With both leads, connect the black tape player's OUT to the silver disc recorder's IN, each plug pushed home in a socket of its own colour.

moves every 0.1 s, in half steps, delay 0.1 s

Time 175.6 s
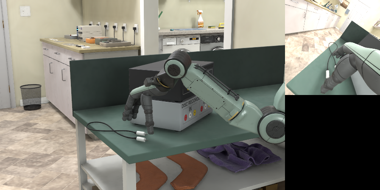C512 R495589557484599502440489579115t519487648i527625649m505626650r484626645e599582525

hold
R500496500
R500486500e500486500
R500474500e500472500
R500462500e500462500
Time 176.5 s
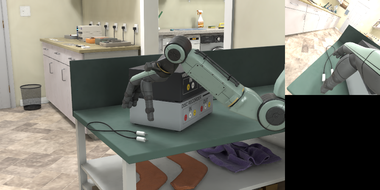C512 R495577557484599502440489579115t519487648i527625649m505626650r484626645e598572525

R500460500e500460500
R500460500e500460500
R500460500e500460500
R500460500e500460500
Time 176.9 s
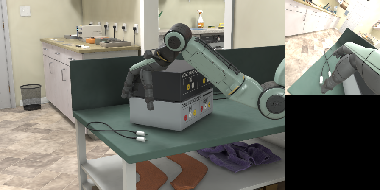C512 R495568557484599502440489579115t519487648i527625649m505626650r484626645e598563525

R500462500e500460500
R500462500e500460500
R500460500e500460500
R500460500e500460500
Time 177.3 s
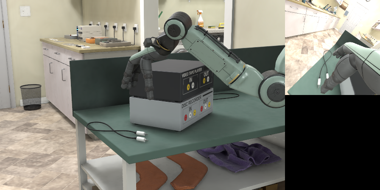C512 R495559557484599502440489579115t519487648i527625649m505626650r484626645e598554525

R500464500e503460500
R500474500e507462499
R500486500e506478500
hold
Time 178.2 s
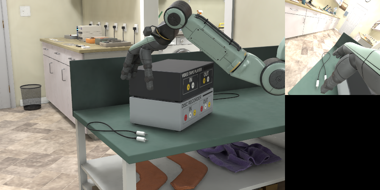C512 R495552557484599502440489579115t519487648i527625649m505626650r484626645e599545525

B491500512
B483500524
B475499536
R505494490 B468499546
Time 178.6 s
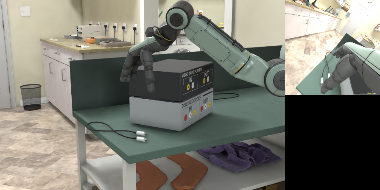C512 R496553546484599501436489576115t519487648i527625649m505626650r484626645e600545520

R503496492 B462498553
B459498557
B458498559
B458498559
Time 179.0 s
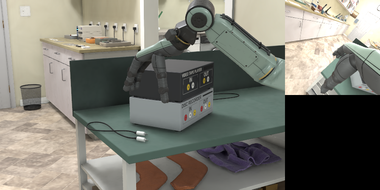C512 R504552506484599498424489564115t519487648i527625649m505626650r484626645e610545499

B460498557
B463498552
B468498544
B475499535
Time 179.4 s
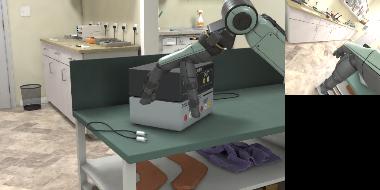C512 R519552467484599496414489551115t519487648i527625649m505626650r484626645e624545479

B483499523
R496502506 B491499511
R494502506 B501500506
R496502506 B511500512
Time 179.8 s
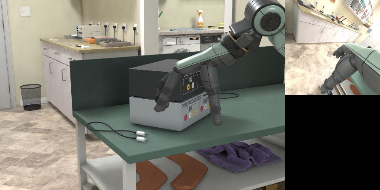C512 R526552454485599495412488545115t519487648i527625649m505626650r484626645e632545470

B521500526
R496502499 B531501539
R496502495 B539501549
B544502555
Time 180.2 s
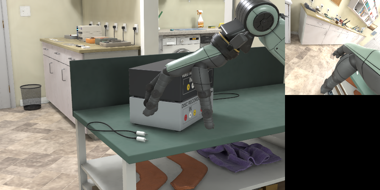C512 R518552444485599493408489537115t519487648i527625649m505626650r484626645e625545469

B547502559
B549502560
B547502557
B543502554
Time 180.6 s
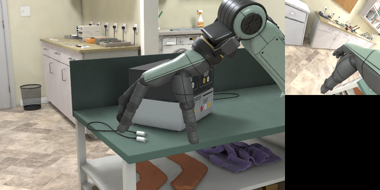C512 R507552419487599491403489521115t519487648i527625649m505626650r484626645e608545463

B536502546
B529501536
B519501523
R504496504 B509501511
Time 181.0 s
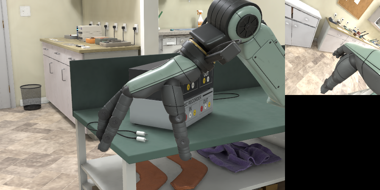C512 R501552400488599490401489508115t519487648i527625649m505626650r484626645e596545455

R502496506 B502500499
B501500488
B503500480
R498502500 B506500472
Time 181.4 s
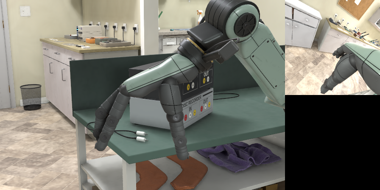C512 R500552402488599490401489509115t519487648i527625649m505626650r484626645e593545455

R494504502 B507500466
B509500459
B510500453
B511500448
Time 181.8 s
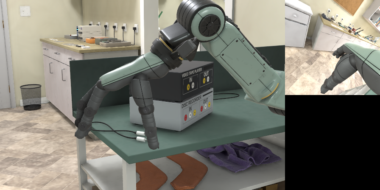C512 R487552419487599491403489520115t519487648i527625649m505626650r484626645e587545461

R500498502 B511500443
B512500439
B513500436
R500500502 B514500435
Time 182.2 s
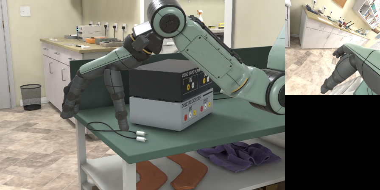C512 R473552450485599494408489537115t519487648i527625649m505626650r484626645e579545473

B514500433
B514499433
B514499434
B513500437
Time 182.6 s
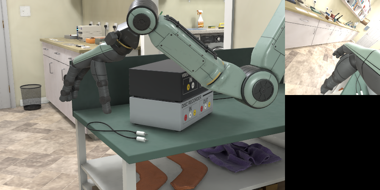C512 R463552487484599496417489555115t519487648i527625649m505626650r484626645e572545488

B512500440
B512500444
B511500448
B510500454
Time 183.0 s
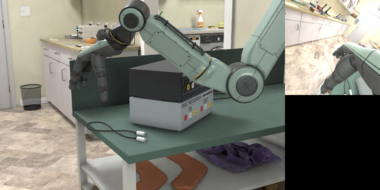C512 R461552521484599499428489568115t519487648i527625649m505626650r484626645e568545503

B508500461
R500500497 B507500468
B505500476
B504500484
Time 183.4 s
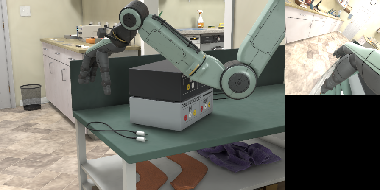C512 R462552543484599501436489576115t519487648i527625649m505626650r484626645e567545514

R500500497 B502500492
hold
hold
B500500500
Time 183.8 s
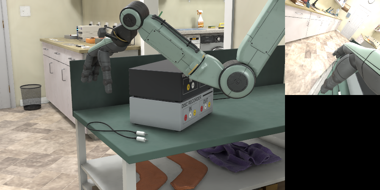C512 R463552547484599501438489578115t519487648i527625649m505626650r484626645e567545516

Rm500498500
Ri497500500m500477498r500488501
Ri495500500m501448482r500451492
Ri493500499m502435455r501430465
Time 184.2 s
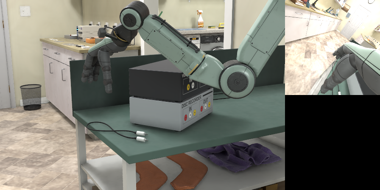C512 R463552547484599502438489578112t519487648i526625649m505611649r484619646e567545516

Rm502453449r503440438
Rm502479464r502471444
hold
Rm500498492
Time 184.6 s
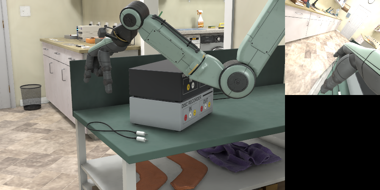C512 R463552547484599502438489578081t520487647i520621650m508553596r486548584e567545516

Ri499500500m500500494
R511500514t500503501i500497500
R527500537497502500500t500507501i500494500
R545494562496502501500t500510501i500491500
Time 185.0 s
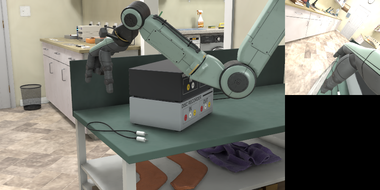C512 R465552549484599501438489578078t520488648i520618650m508553590r487548580e567545517

R557482578496502501500t500511500i500491500
R563476584496502501500t500510500i500490500
R561472585497502500500t500510500i500489498
R561472585497502497500t500510500i500489492
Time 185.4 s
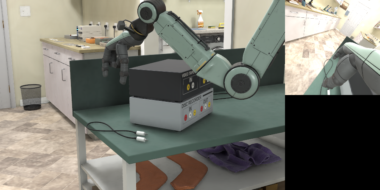C512 R477548566483599498440491579058t520502649i520606650m508553590r487548580e573547523

R563470586496502498500t500510495i501490486
R563470586t500511488i502491483
R564472588497502500500t501510484i502491488
R564476588t501507487i502491494
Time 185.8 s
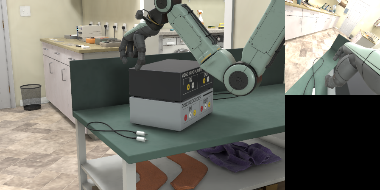C512 R491542584483598496440493580036t520516641i521591633m508553590r487548580e576547532

R564476585497502500500t501507491i501490499
R564478585t501508495i500495500
R566480587497502500500t501510497i501495500
R567484588497504500500t501508499
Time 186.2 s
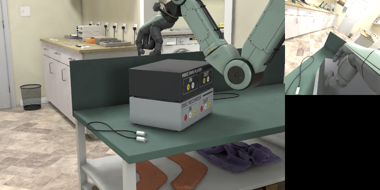C512 R505537603483598494441495581022t522526629i523581631m508553590r487548580e579545543

R569486587497504500500i500499500
R569488587t501501499i501494498m500500498r500500498
R569494587499502501500t500497500i499500500m501500500r500500499
R569496587497504503500t500501500i500501500m500500501
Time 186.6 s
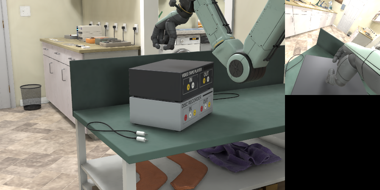C512 R520534623482598492443496582014t523532628i524577630m508553589r487548579e584542554

R569500584t500504499i500497499m499500500
R570504585499504501500t501512496i502489495m500500496r500501497
R570508585496504501500t500501500i500501500m500500501r500500501
R569512584497504503500i499505502m500500502
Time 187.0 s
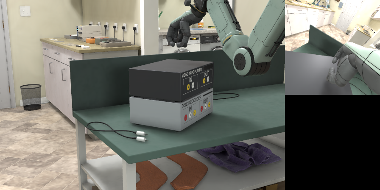C512 R535535641480597490445498583005t523538626i525572627m508552587r487549578e591538565

R570518582497506503500
R571526581497506503500
R570530580500506503500
R567536577500506503500
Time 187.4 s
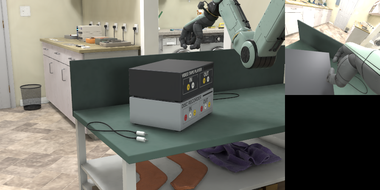C512 R551539660478597487448499585012t523534628i523579630m508552590r487548580e599534574

R566544575498506504500
R565554574498506504500
R560560569498506504500
R556570562498508504500
